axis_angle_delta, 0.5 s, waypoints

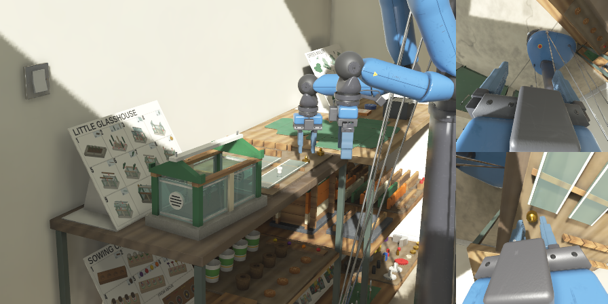R 292 -282 62, 0 0 -100, 100 9 0, 33. L 211 251 216, 0 0 -100, 0 -100 0, 94. Base. Camera 384 2105 734, 7 -96 -28, -100 -8 1

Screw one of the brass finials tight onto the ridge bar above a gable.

right position: 0.0 -0.1 -3.6; rotation: -0.54 0.18 -0.82 0.1; gripper: 3.6
left position: 0.0 0.0 0.0
base: 0.0 0.0 0.0
